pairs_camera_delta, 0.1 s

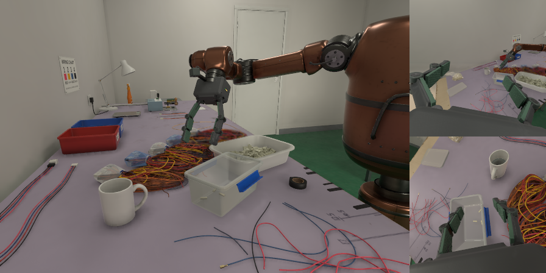R -14 2 658, -24 93 -28, -85 -6 53, 85. L 506 -176 208, -97 2 24, 24 11 96, 138. Camera 373, -1 -96 -29

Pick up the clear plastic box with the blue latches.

R: position x=-7 y=+25 z=+1 rotation rx=+7.5 ry=+7.2 rz=-3.6 | L: position x=+0 y=+0 z=+0 rotation rx=+0.0 ry=+0.1 rz=+0.1
